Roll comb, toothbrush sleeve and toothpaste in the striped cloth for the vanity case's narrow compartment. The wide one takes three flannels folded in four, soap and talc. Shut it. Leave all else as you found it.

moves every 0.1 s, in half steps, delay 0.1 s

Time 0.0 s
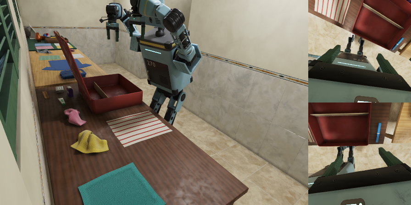C527 R422559634500600500430500572110e434515709 L474543576500600499430500571110e529511527

hold
R499506498e487514497 L499506498e485520491
R497522497502500499500e468542495 L497522497502500499500e463556476
R496540498e458568493 L495540497e446586472
R496548498502500499500e459578494 L492554493503500497500e447594473
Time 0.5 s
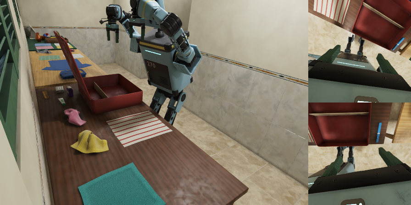C527 R422562634501600501430500572110e431519708 L474546576500600500430500571110e525517525

R500550500e466578496 L490568490503500495500e460590473
R503546500e475570497 L490570488505500493500e474576477
R501540502e482562499 L490564488506500495500e482566481
R501536502e486556499 L490556490506500495500e486560486
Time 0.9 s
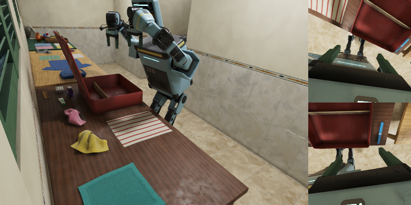C527 R421573634501600501430500572110e423535707 L471561573504600503430501571110e516536519

R501538502e486556499 L490556490505500493500e486558489
R501536502498500501500e487554497 L491552492503500495500e488556489
R501534502e489552499 L494548492505500496500e490552490
R501526502e492546496 L496538495e492544493
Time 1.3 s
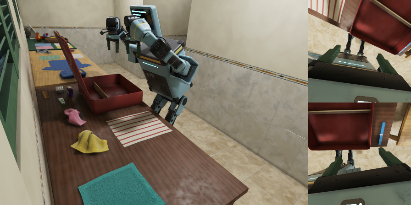C527 R421581634500600501430500572110e420548707 L469573571508599507429501571110e513549516

R503512500e495528497 L497518497e496524498
hold
hold
hold
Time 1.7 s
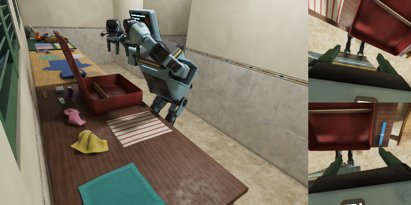C527 R422583634500600500430500572110e419554706 L469576571508599508429500571110e512555516

hold
hold
L500502500 B499498503
B496494508
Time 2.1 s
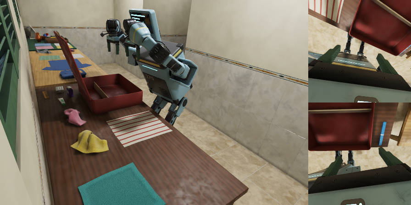C527 R422583634500600501430500572110e419554706 L469576571508599508429500571110e512555516

B492489516
B489483523
B487478529
B484474534
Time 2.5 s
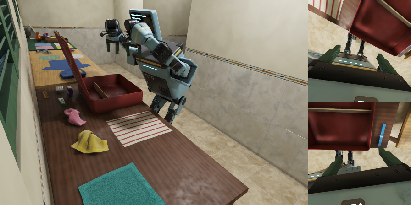C527 R420583634500600501427499568110e414554707 L471577574508599508426500567110e516555520

B482471539
R500500503 B480468544
B479465547
B478463549
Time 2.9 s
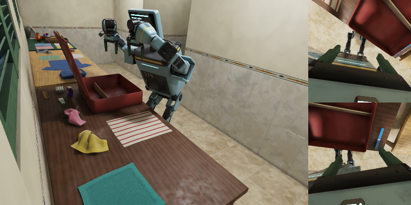C527 R416583636500600501419499558110e402554707 L474577582507599509418500557110e525555534

B478463550
B477463550
B477463550
B479464548
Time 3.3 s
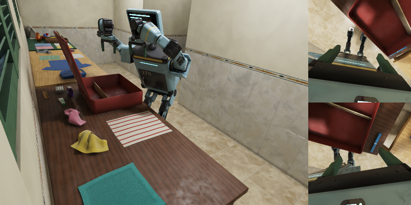C527 R411583637500600501411499545110e387554705 L476577593505599510410500544110e534555552

B480466545
B481469541
B483473537
B486478531
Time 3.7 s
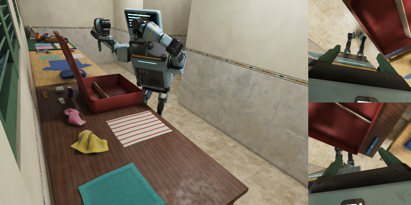C527 R406584638500600501406500533110e372554701 L476577602504599511405500532110e540555571

B489482525
B492487518
B495492512
B498497505
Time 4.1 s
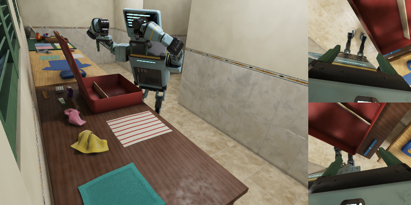C527 R404584637500600501403500526110e365554698 L476577607503599511403500525110e542555581

B499499501
B499499501
B499498502
B498497504
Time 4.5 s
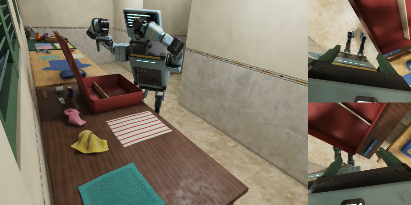C527 R404583637500600501403500525110e364554698 L477577607503599511403500524110e542555582

B497496505
B497496506
B497495506
B497494507
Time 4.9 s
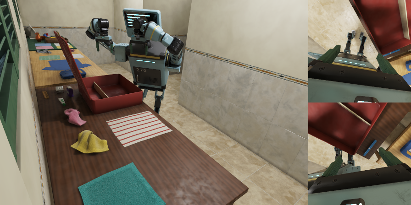C527 R403583637500600501403500524110e363554697 L477577608503599511403500523110e543555584

B496494508
B495494510
B495493510
B495492510
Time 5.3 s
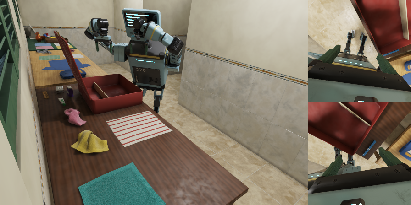C527 R402584637500600501402500521110e360554696 L476577610503599511402500520110e543555588

B495492511
B495492512
B495491512
B494491512
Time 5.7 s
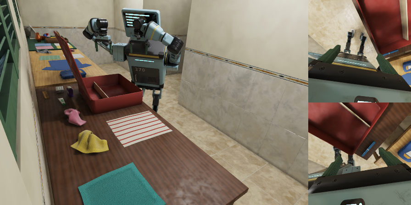C527 R401584637500600501402500518110e357554694 L476577612502599511401500517110e544555592

B494491512
B494491512
B494491512
B494491512
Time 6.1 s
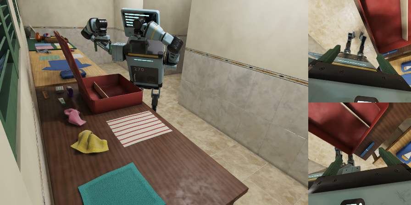C527 R400584637500600501401500514110e354554692 L476577615502599511401500513110e544555597

B494491512
B495492512
B495492512
B495492511
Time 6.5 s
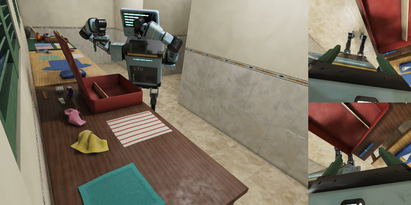C527 R399584636500600501401500511110e351554690 L475577618502599511400500510110e544555602

B495493510
B495493509
B496493509
B496494509
